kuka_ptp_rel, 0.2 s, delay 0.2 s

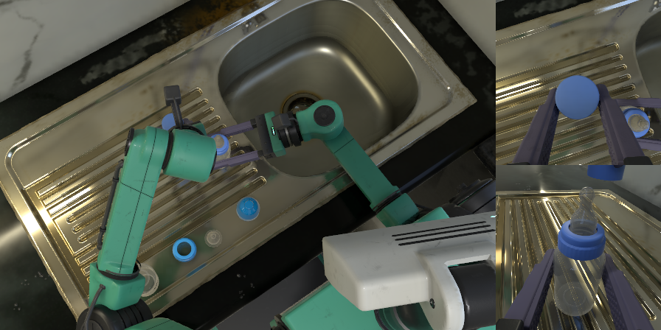R joints -3 2 -1 91 -104 68 -86, 453 14 50, 36 89 -28, 93 -37 0, 47. L joints 47 33 -37 111 -139 95 32, 501 69 150, 53 -13 -84, -23 -97 0, 38. Torso joints 762. Camera 145 206 1098, 23 -21 -95, -56 -83 5

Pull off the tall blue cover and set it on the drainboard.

R: GRIP(37.6)
L: PTP_REL {A1 -4.12, A2 2.01, A3 -0.65, A4 -3.61, A5 -1.31, A6 -7.61, A7 -1.70}
L: GRIP(1.4)
